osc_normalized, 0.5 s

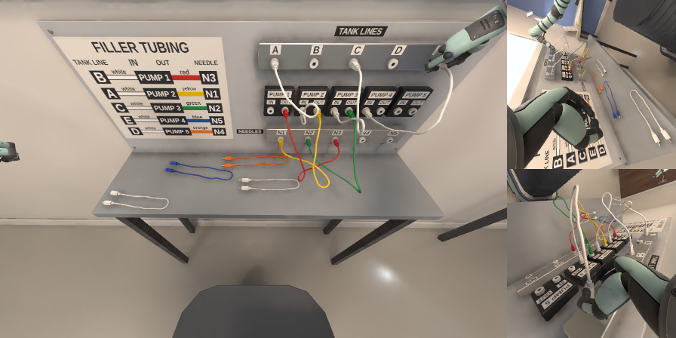R 591 -449 1212, 51 -29 -81, 0 94 -34, 4, tips 18 27 90, 15 49 92, 5 37 52. L 345 443 1149, 45 12 -88, -25 97 0, 0, tips 15 -30 90, 16 -48 92, 6 -37 63. Base. Head 0 43. Camera 138 1 1370, 64 0 -77, 0 -100 0

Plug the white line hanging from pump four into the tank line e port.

[0.022, -0.019, -0.021, 0.002, 0.027, 0.079, 1.00, -0.007, 0.001, 0.000, 0.001, -0.004, -0.006, 0.000, 0.000, 0.000, -0.002, -0.001, 0.001, 0.000, 0.000, 0.000, 1.00, 0.000, 0.000, 0.000, 0.000, 0.000, 0.000, 0.000, 0.000, 0.000, 0.000, 0.000, 0.000, 0.000, 0.000]
